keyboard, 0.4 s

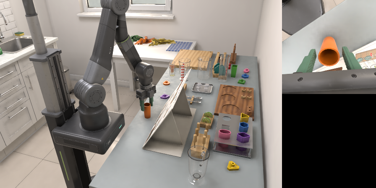R -12 762 1179, 0 100 0, 73 0 69, 57. Base. Camera 1685, -3 50 87, 100 6 0

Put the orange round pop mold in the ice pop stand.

> w1 x50
